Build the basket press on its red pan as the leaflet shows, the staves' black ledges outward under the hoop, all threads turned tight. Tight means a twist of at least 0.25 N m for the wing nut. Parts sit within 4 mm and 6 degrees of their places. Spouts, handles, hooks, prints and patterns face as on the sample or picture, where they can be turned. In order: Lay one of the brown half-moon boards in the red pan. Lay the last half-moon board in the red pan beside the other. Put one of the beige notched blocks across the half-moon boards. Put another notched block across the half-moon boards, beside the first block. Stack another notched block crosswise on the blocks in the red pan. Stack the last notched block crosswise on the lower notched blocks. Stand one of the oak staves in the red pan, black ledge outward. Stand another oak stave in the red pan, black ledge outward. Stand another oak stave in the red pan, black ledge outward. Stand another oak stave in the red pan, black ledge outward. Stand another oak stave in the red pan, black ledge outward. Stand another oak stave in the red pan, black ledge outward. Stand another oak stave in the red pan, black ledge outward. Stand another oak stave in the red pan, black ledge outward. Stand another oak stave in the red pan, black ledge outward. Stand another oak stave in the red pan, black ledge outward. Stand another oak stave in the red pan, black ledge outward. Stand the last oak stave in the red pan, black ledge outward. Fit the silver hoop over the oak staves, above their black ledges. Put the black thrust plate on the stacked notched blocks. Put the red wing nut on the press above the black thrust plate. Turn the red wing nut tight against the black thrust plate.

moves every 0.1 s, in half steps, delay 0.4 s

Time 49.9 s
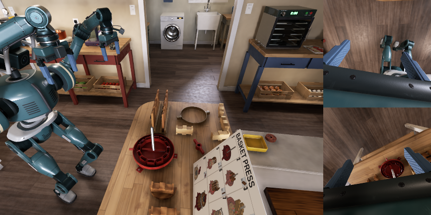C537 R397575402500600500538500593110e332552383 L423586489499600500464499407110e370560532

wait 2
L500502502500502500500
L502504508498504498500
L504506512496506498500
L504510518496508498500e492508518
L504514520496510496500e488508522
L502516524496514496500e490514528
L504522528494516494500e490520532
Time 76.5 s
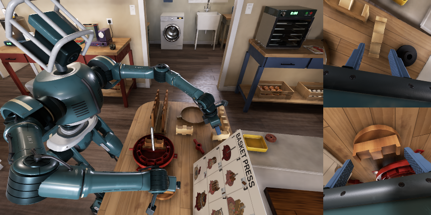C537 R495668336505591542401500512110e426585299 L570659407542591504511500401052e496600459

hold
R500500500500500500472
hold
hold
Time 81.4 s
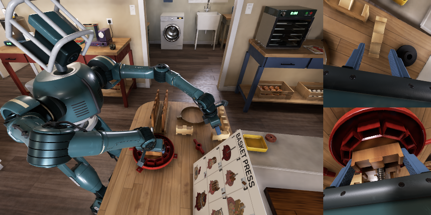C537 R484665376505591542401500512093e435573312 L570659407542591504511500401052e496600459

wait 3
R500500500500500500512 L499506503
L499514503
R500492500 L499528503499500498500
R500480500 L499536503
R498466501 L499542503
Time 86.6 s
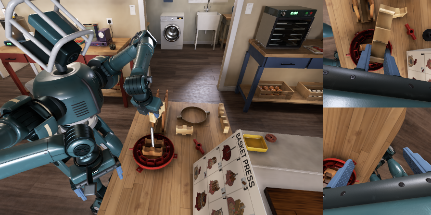C537 R449629315500600500417500445105e381570284 L485615386519590538590499457026e479553440

L502606480500480500500
L515600488498486501500
L519582494498494501500
L518556496
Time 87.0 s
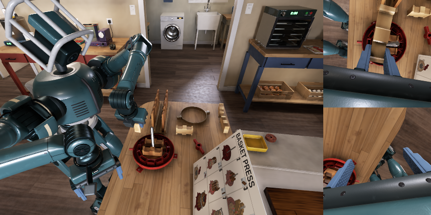C537 R449629315500600500417500445105e381570284 L470625379509590542598500479026e474554429

L511532496
L506514498
hold
hold
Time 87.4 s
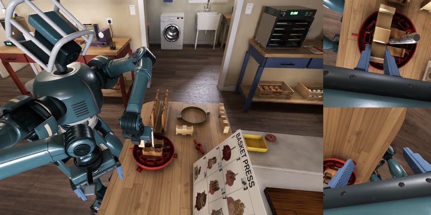C537 R449629315500600500417500445105e381570284 L474645376505591542599500488026e478566423

hold
L500500500
L504504501502498499500
L506508500
L506510500
L507508502
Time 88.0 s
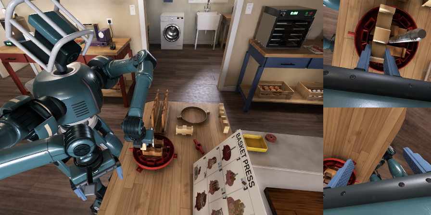C537 R449629315500600500417500445105e381570284 L475648376505591542599500488026e478569422

L507508502
L506508500
L506508500
L504510501
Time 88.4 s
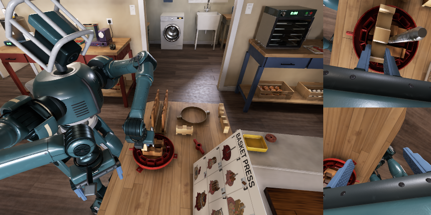C537 R449629315500600500417500445105e381570284 L476650376505590542599500489026e479570421

L501510502499498498500
L500510500
L500510500500500500500
L500512500
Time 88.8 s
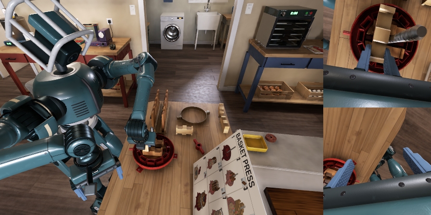C537 R449629315500600500417500445105e381570284 L477652376505590542599500489026e479572421

L500512500
L500510500
L500512500
L500508500
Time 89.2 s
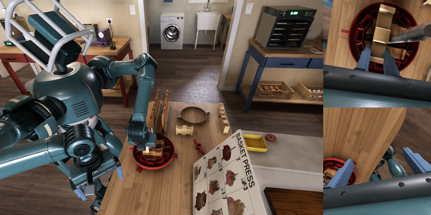C537 R449629315500600500417500445105e381570284 L478654376505591542599499489026e479573421

L500504500
hold
hold
L500500500
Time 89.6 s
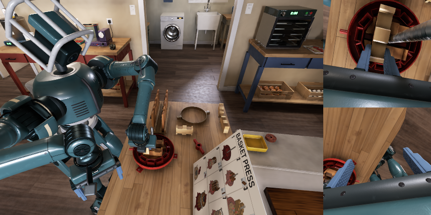C537 R449629315500600500417500445105e381570284 L478657376505590542599499489026e480574421

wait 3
L500500500500500500510
L500500500500500500508
hold
hold
L500496500
L500488500
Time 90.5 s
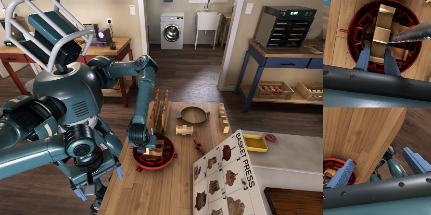C537 R449629315500600500417500445105e381570284 L478657376505591542599499489033e480574421

L500476500
L500464500
L494460502
L484468508
L470476517500498500500
